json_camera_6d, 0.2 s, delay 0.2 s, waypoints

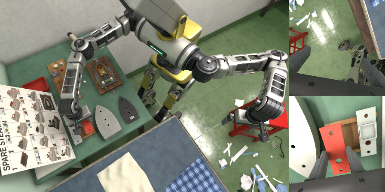R -300 134 830, 1 43 90, -86 46 -21, 39. L 416 128 726, 1 43 90, -99 -14 8, 110. Base. Camera 863, -1 -43 -90
{"right": {"position": [-0.300, 0.134, 0.830], "rotation": [0.505, 0.776, -0.379, -0.863, 0.459, -0.211], "gripper": 0.039}, "left": {"position": [0.416, 0.128, 0.726], "rotation": [-0.165, 0.893, -0.419, -0.986, -0.143, 0.083], "gripper": 0.110}, "base": [0.000, 0.000, 0.000]}

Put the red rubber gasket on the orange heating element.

{"right": {"position": [-0.288, 0.031, 0.841], "rotation": [0.504, 0.778, -0.375, -0.863, 0.463, -0.201], "gripper": 0.029}, "left": {"position": [0.416, 0.128, 0.726], "rotation": [-0.165, 0.893, -0.420, -0.986, -0.143, 0.083], "gripper": 0.110}, "base": [0.000, 0.000, 0.000]}
